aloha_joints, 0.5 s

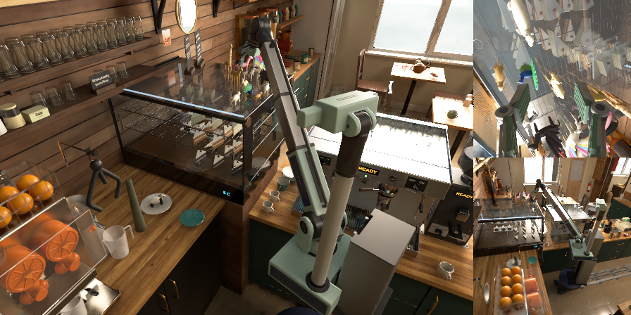R joints 26 134 221 233 11 -114 -113, 728 -285 728, 38 2 -93, 92 6 38, 57. Torso joints 714. Base. Camera -276 872 1204, 56 -61 -56, -74 -68 0
[0.454, 2.337, 0.221, 0.233, 0.200, -1.985, -1.973, 0.60, 0.714, 0.000, 0.000, 0.000]

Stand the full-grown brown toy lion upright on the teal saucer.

[0.654, 2.313, 0.256, 0.266, 0.255, -1.983, -2.138, 0.60, 0.714, 0.000, 0.000, 0.000]
